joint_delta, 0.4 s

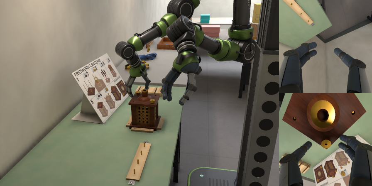R joints -39 46 22 -4 -107 -5, 503 112 933, 2 1 -100, 71 71 2, 72, tips 0 -46 145, 12 45 147, -12 42 147. L joints 46 -14 130 -47 -89 -86, 272 558 1105, 25 43 -87, -78 62 9, 46, tips 0 32 146, 12 -31 146, -12 -31 147. Torso joints 810. Base. Camera 197 1335 1441, 22 -90 -38, -97 -23 -3

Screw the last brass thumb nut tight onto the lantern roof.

R500488532500481498497t500502500i500497500m500500500 L500500500500500500501t500500500i500501500m500500500 B500500500
